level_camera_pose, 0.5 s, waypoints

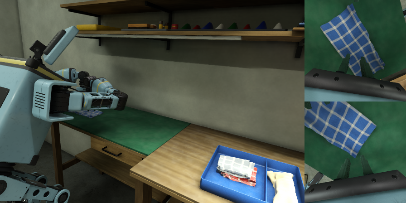R -414 449 1336, -3 99 10, 95 0 30, 31. L -506 441 1468, 3 99 -13, -96 0 -28, 31. Base. Camera 513, 1 27 96, 100 -5 0
R397612584497599510595500530031 L374610617503599487404500472031 B500500500

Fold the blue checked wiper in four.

R396615584498600508599502490031 L391614614497600492401498512031
